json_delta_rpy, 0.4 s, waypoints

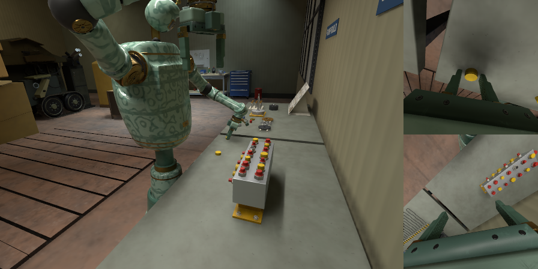R 382 -332 1383, 0 0 -100, 42 91 0, 110. L 235 455 879, -39 -13 -91, 27 -96 2, 40. Base. Camera 588 -859 1395, -36 87 -34, 93 37 -4

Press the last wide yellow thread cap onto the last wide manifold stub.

{"left": {"position": {"x": -0.6, "y": -0.3, "z": 0.4}, "rotation": {"roll": 0.1, "pitch": 0.0, "yaw": 0.0}, "grip": 0.00}, "base": {"forward": 0.1, "left": -0.1, "turn_left": 0.0}}
